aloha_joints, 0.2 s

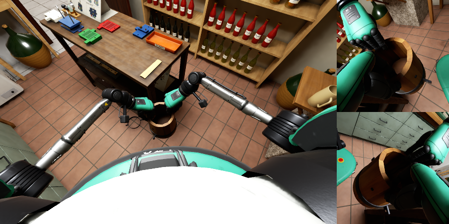R joints 25 30 -47 85 73 -69 -76, 386 -78 855, 5 -1 -100, -22 98 -2, 0, tips 19 37 124, 19 59 126, 7 45 63, -11 43 56, -22 42 51. L joints 16 28 -42 93 -119 65 136, 360 47 861, -12 0 -99, -23 97 2, 0, tips 18 -36 124, 18 -58 126, 7 -45 62, -10 -43 56, -22 -42 51. Torso joints 421. Base. Head -8 62. Camera 67 -9 1461, 46 -7 -89, -14 -99 0
[0.284, 0.488, -0.724, 1.627, -2.084, 1.128, 2.368, 0.00, 0.018, -0.036, 0.124, 0.018, -0.058, 0.126, 0.007, -0.045, 0.062, -0.010, -0.043, 0.056, -0.022, -0.042, 0.051, 0.437, 0.527, -0.818, 1.478, 1.268, -1.199, -1.331, 0.00, 0.019, 0.037, 0.124, 0.019, 0.059, 0.126, 0.007, 0.045, 0.063, -0.011, 0.043, 0.056, -0.022, 0.042, 0.051, 0.421, 0.000, 0.000, 0.000, -0.141, 1.081]

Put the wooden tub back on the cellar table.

[0.304, 0.520, -0.705, 1.732, -2.074, 1.201, 2.447, 0.00, 0.017, -0.055, 0.116, 0.020, -0.039, 0.118, 0.007, -0.045, 0.062, -0.010, -0.043, 0.056, -0.021, -0.041, 0.051, 0.458, 0.567, -0.797, 1.588, 1.283, -1.260, -1.247, 0.00, 0.020, 0.055, 0.117, 0.020, 0.039, 0.117, 0.007, 0.045, 0.063, -0.011, 0.043, 0.056, -0.022, 0.042, 0.051, 0.421, 0.000, 0.000, 0.000, -0.142, 1.081]
